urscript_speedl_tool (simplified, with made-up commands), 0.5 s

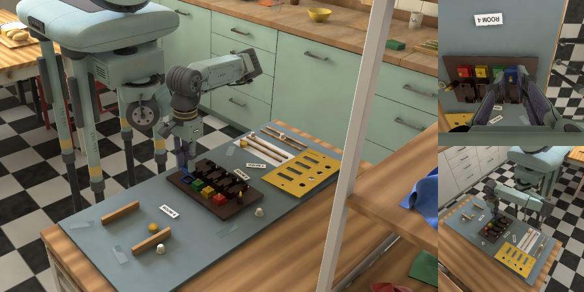R -78 674 997, 1 100 -1, -68 1 73, 23. Base. Camera 770, 1 53 85, 100 -1 0

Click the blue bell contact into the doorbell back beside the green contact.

speedl(in_tool([-0.017, 0.018, 0.047, 0.00, 0.00, 0.01]), a=5)
rq_move(227)
set_base([0.000, 0.000, 0.000])
